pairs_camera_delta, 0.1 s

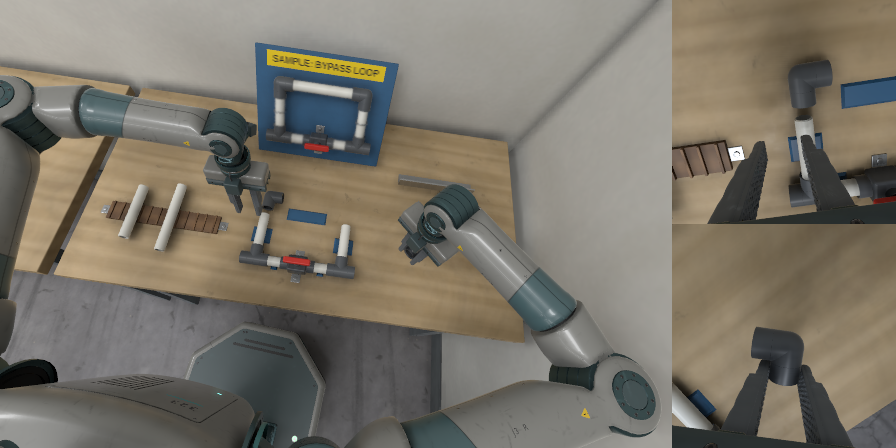R 184 73 784, -6 38 92, 60 76 -27, 32. L -222 -40 805, -7 49 87, 99 14 0, 40. Base. Camera 819, 6 -37 -93

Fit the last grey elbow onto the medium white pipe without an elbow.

R: position x=-4 y=-25 z=+10 rotation rx=+1.2 ry=-4.5 rz=-11.6 grip=-10 | L: position x=-69 y=-21 z=+5 rotation rx=-2.4 ry=-0.9 rz=+0.2 | base forward=+0 left=+0 turn_left=+0.0
